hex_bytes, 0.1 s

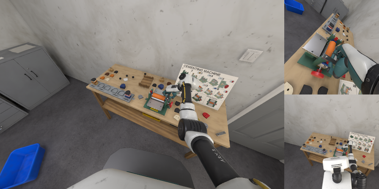R 210 600 498, -4 100 4, -88 -5 47, 6, tips 19 32 107, 19 60 108, 6 45 63, -10 43 56, -22 42 51. Base. Camera 727, 0 75 66, 100 0 0

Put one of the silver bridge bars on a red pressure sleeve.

800800800800800800E4E8007E48087FF8247FD800800800800800800800800800800800800
